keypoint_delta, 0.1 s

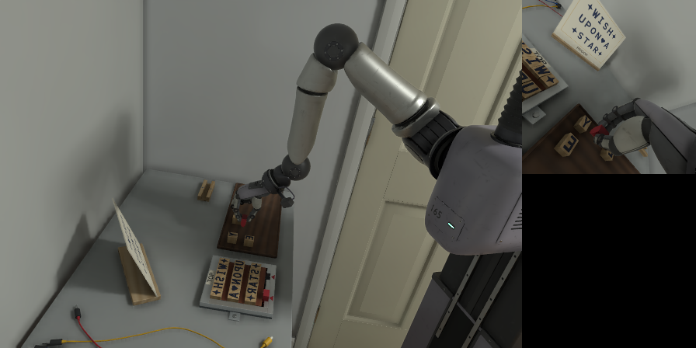R 41 618 887, -5 100 5, -99 -6 13, 9, tips 13 27 105, 20 48 105, 6 49 105, -9 36 47. Base. Camera 1495, 7 48 88, 99 -14 0

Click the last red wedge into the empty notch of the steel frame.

R530505442491500504509501501t501509498i499495499m500496498r500500500 B500500500
